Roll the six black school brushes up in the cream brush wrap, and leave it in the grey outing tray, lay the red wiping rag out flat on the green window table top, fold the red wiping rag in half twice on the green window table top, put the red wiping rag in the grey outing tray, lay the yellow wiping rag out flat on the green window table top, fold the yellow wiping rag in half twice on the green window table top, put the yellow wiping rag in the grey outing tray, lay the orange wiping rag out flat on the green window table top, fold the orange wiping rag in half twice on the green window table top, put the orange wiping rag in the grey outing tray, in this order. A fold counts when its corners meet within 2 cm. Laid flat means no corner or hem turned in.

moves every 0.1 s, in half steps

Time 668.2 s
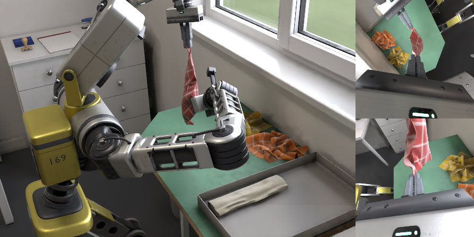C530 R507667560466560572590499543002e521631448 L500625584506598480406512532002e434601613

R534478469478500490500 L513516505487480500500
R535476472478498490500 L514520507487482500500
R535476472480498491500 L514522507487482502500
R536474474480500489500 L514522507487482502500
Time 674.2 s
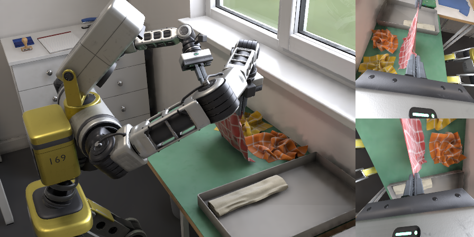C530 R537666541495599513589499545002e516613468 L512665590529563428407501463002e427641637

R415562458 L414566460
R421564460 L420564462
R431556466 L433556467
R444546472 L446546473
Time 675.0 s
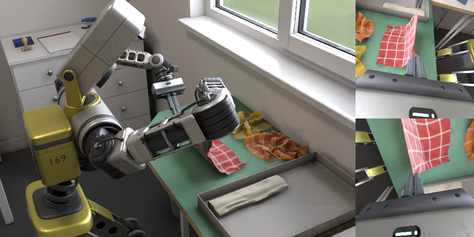C530 R512688529495599513589499545002e515615452 L487687578529563428407500463002e404649642

R462540481 L462542483
R466542482 L465542484
R468544483 L467542485
R469544485 L469544485
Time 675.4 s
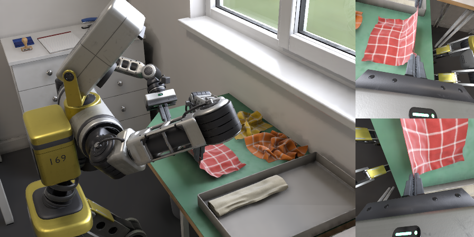C530 R504697525494599513589499545002e516617451 L480696574529563428407500463002e398652642

R471544486 L471544486
R473544487 L475544487
R477544488 L477546488
R478546490 L478546490
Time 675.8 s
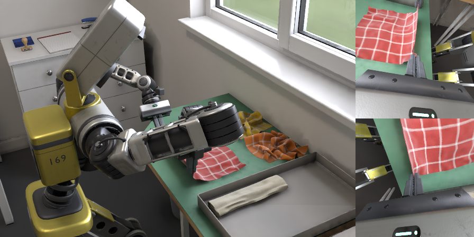C530 R499706522494599513589499545002e518620452 L474705571529563428407500463002e395654642

R480544491e514532507 L480546491
R482542490e515534505 L484542492
R488534492e511528504 L487534494
R491526495e509526505 L489526496
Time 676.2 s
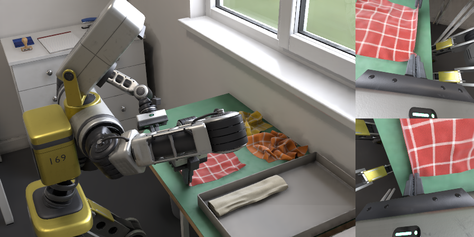C530 R496714521494599512589500545002e521626454 L471713570529563428407500463002e394657641

R494518498e507524498 L492518497
R496510499e505520498 L494510498
L498504499
hold
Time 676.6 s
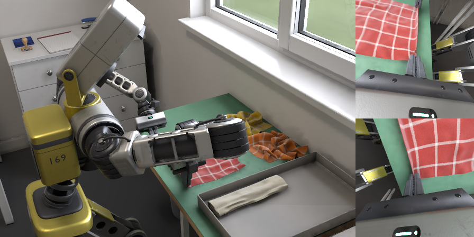C530 R495716520494599513589499545002e522630453 L470715569529563428407500463002e394657641

hold
L500502500
R498500499500500500514 L498502499500500500514
R495502496 L494502498
R491502495500500500524 L491502495501500503520
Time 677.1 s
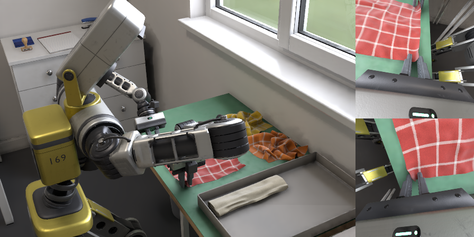C530 R494716520494599513589500545026e522630453 L469716569529563428407500463026e393657641

R487500494 L487500494
R487500494 L487498494500500500500
hold
R496500499 L496500499
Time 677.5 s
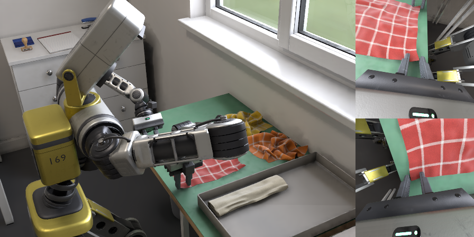C530 R492716519494599513589499545026e522630453 L467715568529563428407500463026e392657641

R492498497 L494500498
R487496494 L489498494
R486496493 L486496493
R487496494 L484496492
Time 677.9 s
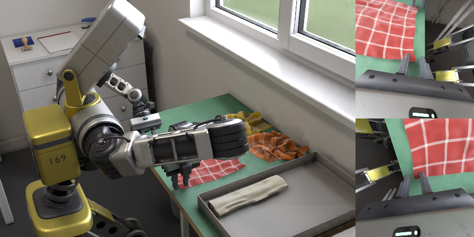C530 R490716518494599513589500545026e522630453 L465715567529563428407500463026e390657641

R486496493 L486496493
R486496493 L486496493
R486498493 L486498493
R486498493 L486498493
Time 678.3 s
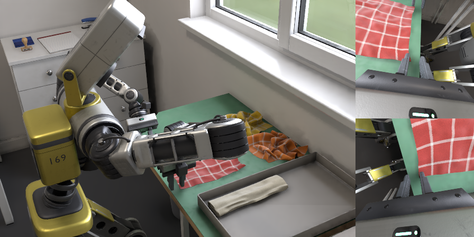C530 R487715516494599513589499545026e521629452 L462714565529563428407500463026e388656641

R491496497500502500500 L491496495503502499500
R496494499499506502500 L496496499505504498500
R498492499497512501500 L498494499510508495500
R500488500497518501500 L498492499515512493500
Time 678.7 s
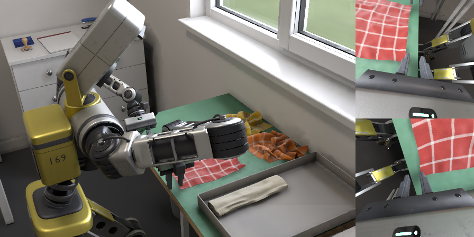C530 R486714516495599512592500539026e521629452 L461713565527566430406504467026e387656641

R500484500496524501500 L498488499521516488500
R502482501495528502503e495482502 L498486499523520487503
R503480503495530502500 L498484499526522486500
R507480504495532502500 L499484497527524488500e532482505
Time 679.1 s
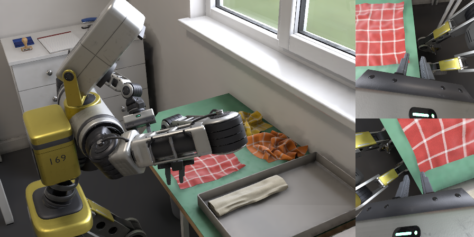C530 R486710516495599510598503519029e520626453 L460710565525575439403518483029e390654641

R511478506495534502500 L501484496527526488500
R514478509497534501500 L504484495527526488500
R518478515497532501500 L504482495527526490500
R522478516496532501504 L504482493526528492504
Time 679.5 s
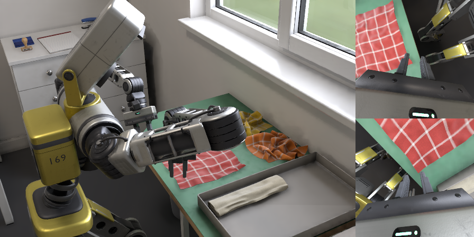C530 R490705519496600508600504494030e519623453 L461706564520585451404527507032e399651642

R527478520496532501500 L508484490525528494500
R533480522496532501500 L510486489525530494500
R540482526496532501500 L513486487525530494500
R543484529496532501503e497488520 L515486486523530495500
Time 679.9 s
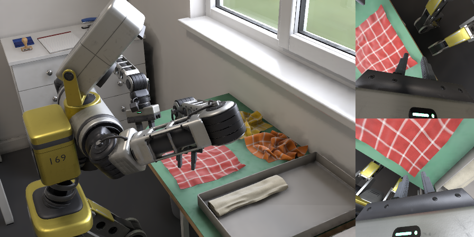C530 R497701524497600505595504471036e519621456 L463703561514592464409527533033e413646641

R546486533496532501500e498488525 L515488486523530495500
R550488534498532499500e500492525 L516490484524530498504
R551490536498532499500 L518492483523530500500
R554494535496534499500 L520492484522532499500
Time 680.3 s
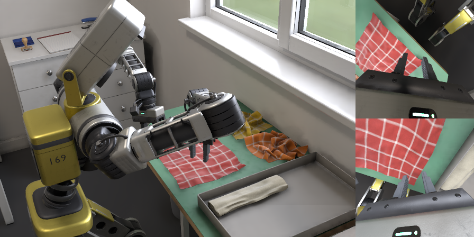C530 R507698531498600503586503448036e519619461 L467701558509597477420520556037e429641636

R553496537496534499500 L520494484521532501500
R551496536498532499503 L520494484520532503500
R548496533498532499500 L518496483520532503500e559472457
R545498530496530499500 L517498487520530503500
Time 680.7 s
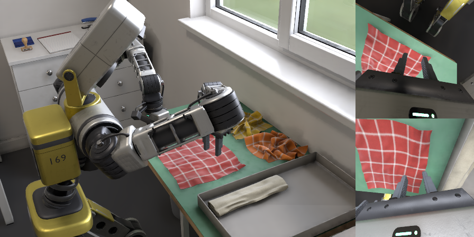C530 R518697539499600501571501429039e520620468 L471700555504600491436509576037e443635628

R539498528496526499500 L515498488518526504503
R533500522499520497500 L512498489513520505500
R522500516501514498500 L509498492508514503500
R514500509500508500500 L506500496504508501500
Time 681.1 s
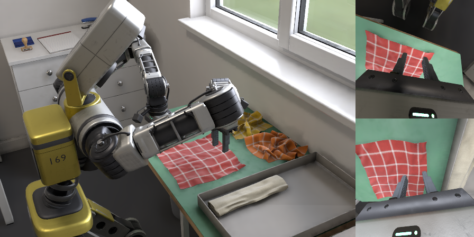C530 R524697543500600500560500420039e520621474 L474700553500600499447501585040e450633621

R507500504500504500500 L503500499502504501500
hold
hold
hold
R502508511500502500500 L503508497500502500500
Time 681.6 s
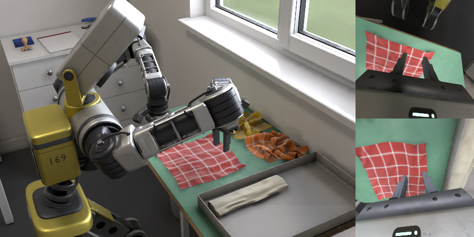C530 R525697543500600500560500420039e520621474 L474700553500600500447500585040e451633620

R505516523500504500500 L509516492
R504526531500506500500 L516522491500504500500
R505530534500508500500 L518526489
R507534541500510500500 L519530487500504500500
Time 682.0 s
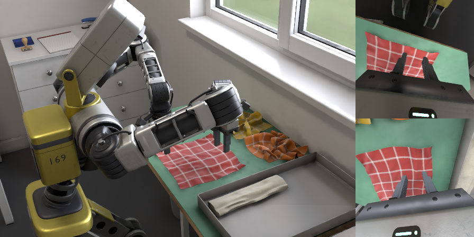C530 R526702549500600500556500417039e520624481 L477704551500600500449500586040e454635618

R508536545500510500500 L519532487500504500500
R508538545501510498500 L522532486500506500500
R508538545501510498500 L522532486
R509534543500508500500 L519530487498504499500
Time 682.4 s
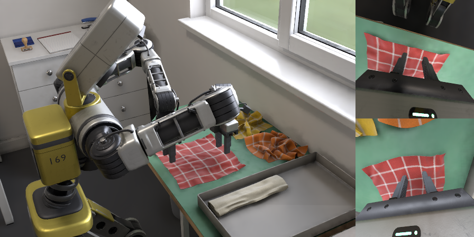C530 R527710558500600500550500413039e520630491 L481711548500600500452500588040e458640614

R508532539500508500500 L518528489498504499500
R506526532501508498500 L516522491500504500500
R504522525 L511518491
R501516515502502501500 L508514494501502498500
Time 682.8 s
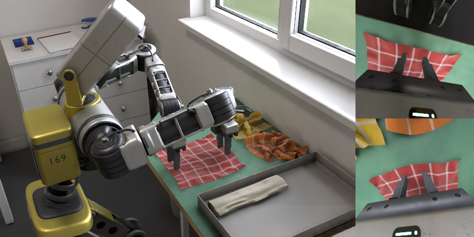C530 R529716566500600499545499411039e518635499 L484716546499600500455500589040e461643612

R501512504 L503512499
R500510500 L500510500
R500508500 L500510500
R500506500 L500506500500500500497
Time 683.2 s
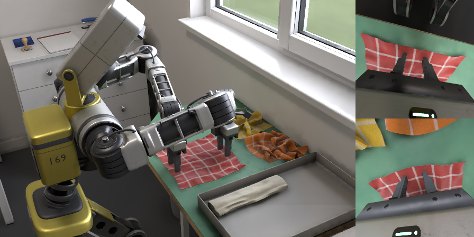C530 R529718566500600500545500411039e518637500 L485718546500600500455500589040e461644611

L500504500500500500509
hold
R500504500500500500495 L500504500500500500495
hold
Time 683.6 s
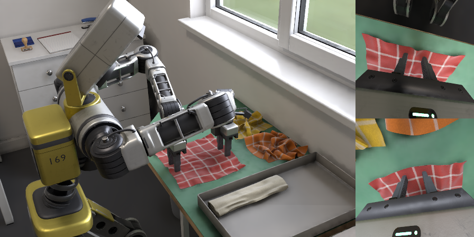C530 R529718566500600500545500411035e518637500 L485718546500600500455500589034e461644611

hold
hold
R500504500500500500494 L499504502500500500494
hold
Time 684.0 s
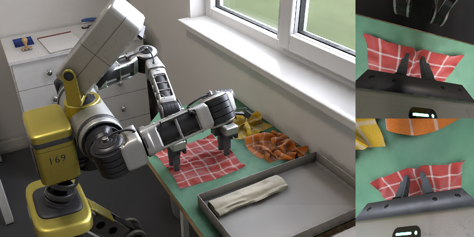C530 R529718566500600500545500411028e518637500 L485718546501600500455500589028e461644611

hold
hold
R500504500500500500494 L500504500499500502494
hold
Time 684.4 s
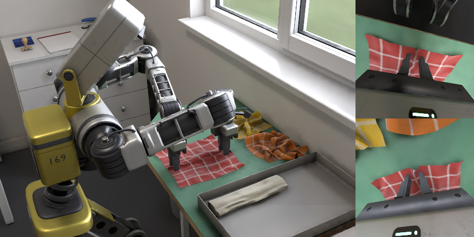C530 R529718566501600500545500411023e518637500 L485718546500600500455500589023e461644611

L500504500500500500500
hold
R500504500499500502494 L499504502500500500495
hold
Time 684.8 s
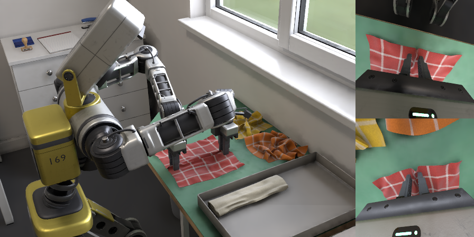C530 R529718566500600500545500411017e518637500 L485718546500600500455500589018e461644612

hold
hold
R501504498498500499495 L500504500500500500494
hold
R500504500500500500500
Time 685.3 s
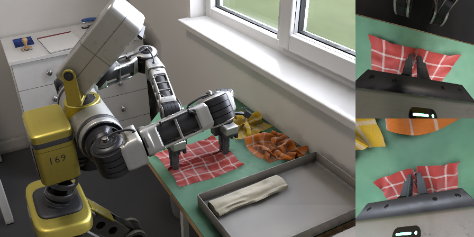C530 R529718566500600500545500411012e518637500 L485718546500600500455500589012e461644612

hold
R501504498500500500494 L500504500500500500494
R501504498500500500494 L500504500500500500494
hold
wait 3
